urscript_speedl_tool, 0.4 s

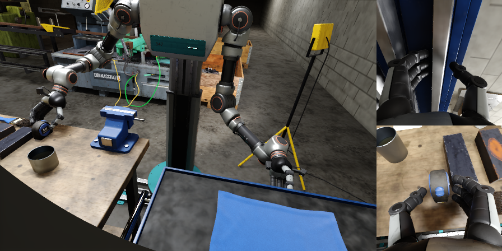R -581 506 748, -18 65 -74, -97 0 24, 53, tips 0 -36 145, 23 35 146, 0 35 146, -23 35 146. L 364 536 460, -18 10 -98, -2 -99 -10, 42, tips 0 31 145, 23 -29 146, 0 -29 146, -23 -29 146. Camera 1453, 4 53 85, 100 -7 0

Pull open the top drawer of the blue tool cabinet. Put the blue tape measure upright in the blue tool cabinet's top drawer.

speedl(in_tool([0.000, 0.000, 0.000, 0.00, 0.00, 0.00]), a=5) # right
rq_move(169) # right
set_thumb([0.000, 0.013, 0.000]) # right
set_index([0.000, -0.013, 0.000]) # right
set_middle([0.000, -0.013, 0.000]) # right
set_ring([0.000, -0.013, 0.000]) # right
speedl(in_tool([0.000, 0.000, 0.000, 0.00, 0.00, 0.00]), a=5) # left
rq_move(192) # left
set_thumb([0.000, -0.012, 0.002]) # left
set_index([0.000, 0.014, 0.000]) # left
set_middle([0.000, 0.014, 0.000]) # left
set_ring([0.000, 0.014, 0.000]) # left
